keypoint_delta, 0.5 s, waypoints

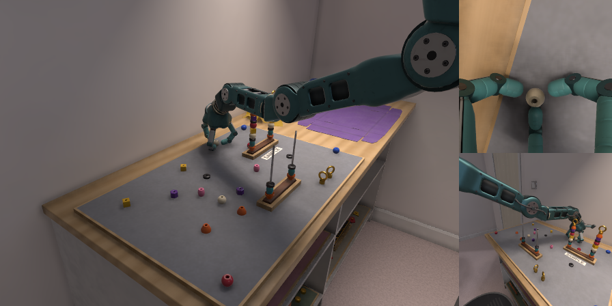R -39 496 1070, -5 98 18, 68 16 -71, 34, tips 0 -25 136, 22 13 137, -22 13 136. Base. Camera 510, 1 44 90, 100 -2 0

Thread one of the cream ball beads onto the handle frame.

R500501500512502488488497513t500508501i493495500m507496501 B500500500
